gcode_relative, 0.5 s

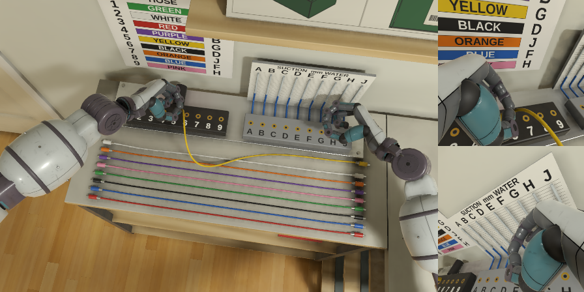R 944 -218 132, -1 92 -39, 100 1 0, 0, tips 23 51 132, 29 66 135, 9 55 85. L 937 190 95, 0 -64 -77, -100 -1 1, 0, tips 23 -48 134, 28 -63 136, 9 -56 78. Base. Camera 478 -9 1094, 34 6 -94, 16 -99 -1

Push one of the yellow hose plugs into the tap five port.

T2 G91 G1 X0.6 Y-0.2 Z-4.4 A3.2 B0.1 C0.0 S0.5
